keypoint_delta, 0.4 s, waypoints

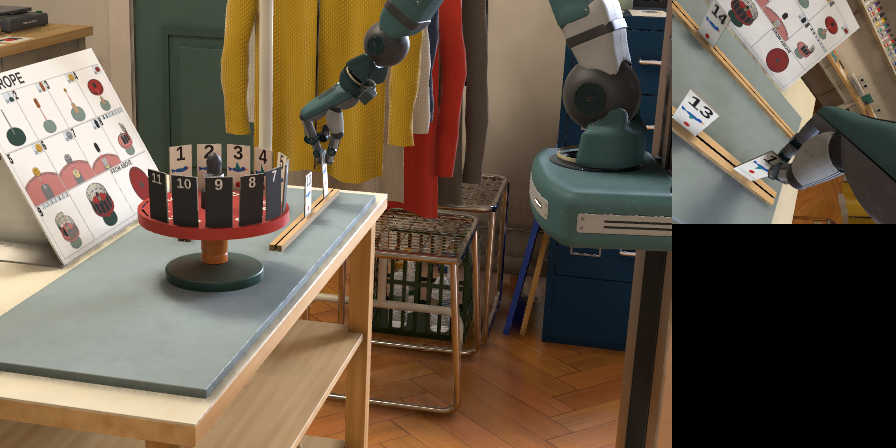R -11 443 1919, 6 98 16, -95 0 32, 0, tips 15 39 125, 17 52 126, 6 44 69. Camera 541, 1 28 96, 100 -2 0

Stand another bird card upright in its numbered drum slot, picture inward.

R454458440492500501490500496t500506498i501496498m500500501
